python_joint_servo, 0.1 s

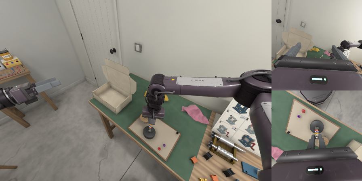R joints 95 29 -107 100 -75 2 170, 457 -102 986, 0 -1 -100, 16 99 -1, 13. L joints -8 47 44 115 -64 25 -100, 489 329 1270, 69 -72 -7, -65 -66 37, 110. Torso joints 825. Base. Camera 136 0 1542, 73 -2 -68, -3 -100 0
right.servo_j([1.658, 0.507, -1.867, 1.748, -1.311, 0.029, 2.961])
right.gripper.move(0.013)
left.servo_j([-0.144, 0.829, 0.764, 2.003, -1.120, 0.439, -1.737])
left.gripper.move(0.110)
torso.move(0.825)
base.move(0.000, 0.000, 0.000)

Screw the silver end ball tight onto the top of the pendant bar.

right.servo_j([1.652, 0.505, -1.873, 1.745, -1.304, 0.024, 2.954])
right.gripper.move(0.028)
left.servo_j([-0.143, 0.829, 0.764, 2.003, -1.120, 0.438, -1.736])
